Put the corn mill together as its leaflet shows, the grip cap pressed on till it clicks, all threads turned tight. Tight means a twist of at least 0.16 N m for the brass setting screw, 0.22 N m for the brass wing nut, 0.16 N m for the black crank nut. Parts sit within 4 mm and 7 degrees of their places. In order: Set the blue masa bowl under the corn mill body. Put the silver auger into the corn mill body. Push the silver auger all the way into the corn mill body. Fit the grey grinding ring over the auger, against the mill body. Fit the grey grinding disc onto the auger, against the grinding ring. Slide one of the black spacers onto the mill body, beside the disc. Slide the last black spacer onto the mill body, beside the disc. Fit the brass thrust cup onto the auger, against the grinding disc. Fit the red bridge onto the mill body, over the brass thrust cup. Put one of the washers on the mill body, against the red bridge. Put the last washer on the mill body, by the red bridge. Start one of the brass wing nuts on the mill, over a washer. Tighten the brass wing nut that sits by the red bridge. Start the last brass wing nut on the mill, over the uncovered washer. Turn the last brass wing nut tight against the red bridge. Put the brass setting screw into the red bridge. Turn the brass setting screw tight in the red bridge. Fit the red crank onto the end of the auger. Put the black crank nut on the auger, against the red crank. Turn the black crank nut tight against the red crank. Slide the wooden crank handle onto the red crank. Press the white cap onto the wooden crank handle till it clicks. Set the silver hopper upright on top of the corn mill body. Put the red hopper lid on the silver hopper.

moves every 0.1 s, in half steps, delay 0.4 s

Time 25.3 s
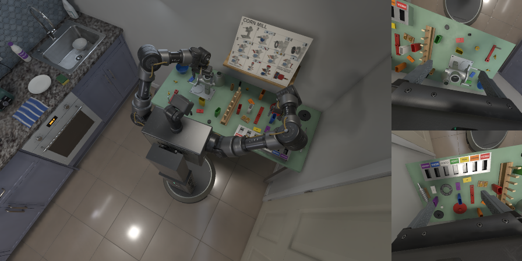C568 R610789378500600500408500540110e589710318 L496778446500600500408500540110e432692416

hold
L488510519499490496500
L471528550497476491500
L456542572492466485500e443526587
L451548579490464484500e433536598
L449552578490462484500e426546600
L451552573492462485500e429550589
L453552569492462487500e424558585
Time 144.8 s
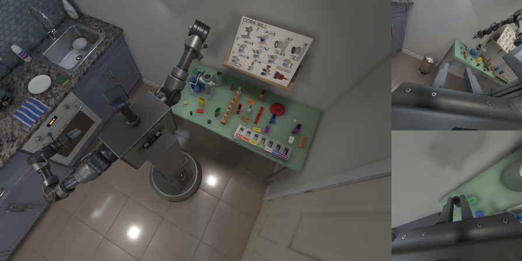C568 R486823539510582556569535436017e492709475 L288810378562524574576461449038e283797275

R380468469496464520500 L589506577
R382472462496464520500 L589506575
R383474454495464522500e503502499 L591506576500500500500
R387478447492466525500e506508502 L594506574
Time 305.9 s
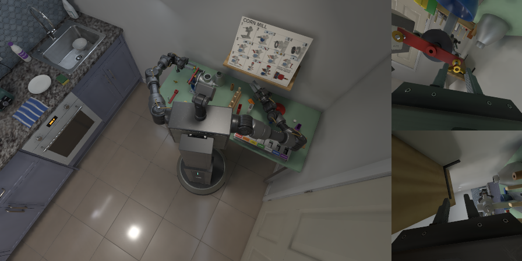C568 R585816465446475580476596514034e643819349 L480832516588499452547526584039e404805476

hold
hold
hold
L503500499
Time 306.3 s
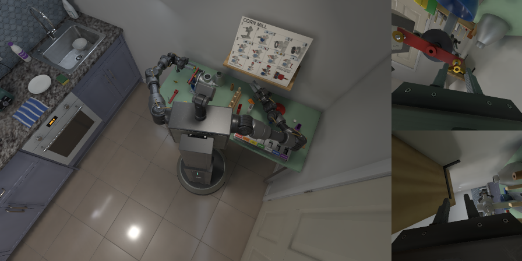C568 R585816465446475580476596514034e643819349 L480832516588499452547526584039e404805476

L507500498
hold
hold
hold
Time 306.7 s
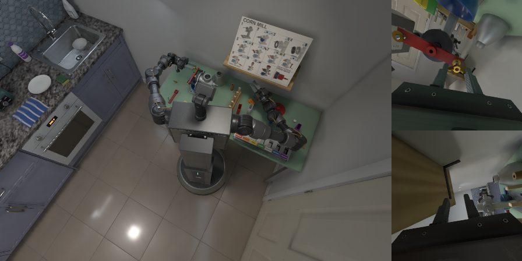C568 R585816465446475580476596514034e643819349 L480832516588499452547526584039e404805476

hold
hold
hold
hold
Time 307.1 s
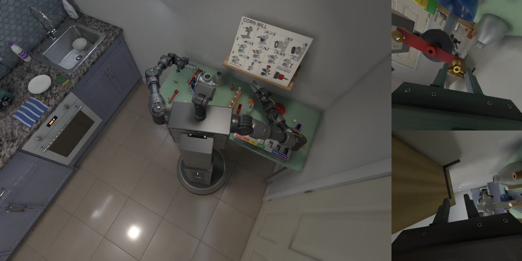C568 R585816465446475580476596514034e643819350 L480832516588499452547526584039e404805476

hold
hold
L501500498
L498500499
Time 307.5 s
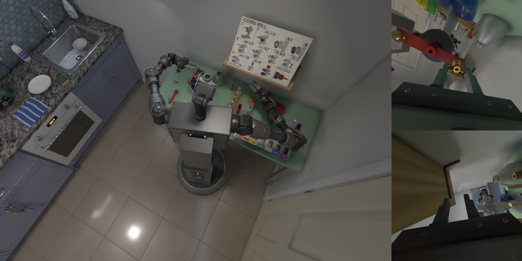C568 R585816465446475580476596514034e643819350 L480832516588499452547526584039e404805476

L496500499
hold
L498500499
hold
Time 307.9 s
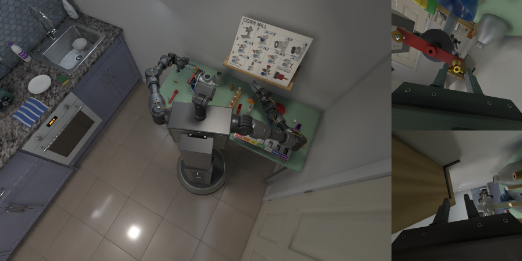C568 R585816465446475580476596514034e643819349 L480832516588499452547526584039e404805476

hold
hold
hold
hold
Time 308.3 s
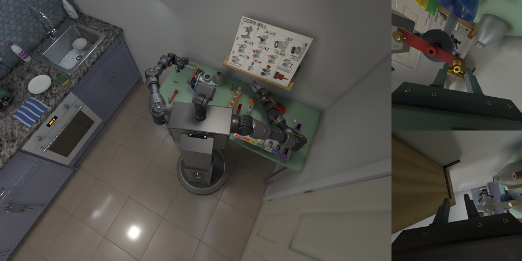C568 R585816465446475580476596514034e643819349 L480833516588499452547526584039e403805476

hold
hold
hold
hold
